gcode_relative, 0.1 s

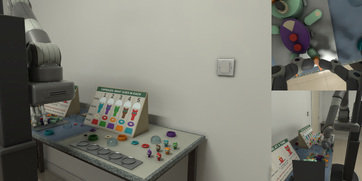R 184 405 43, 2 -5 -100, -23 -97 4, 9, tips 0 -18 158, 30 111 168, 0 15 160, -30 111 167. Base. Camera -376 -929 441, 73 67 -15, 67 -74 1

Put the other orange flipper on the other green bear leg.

G91 G1 X-0.2 Y0.1 Z-0.8 A0.0 B0.0 C0.0 S0.0
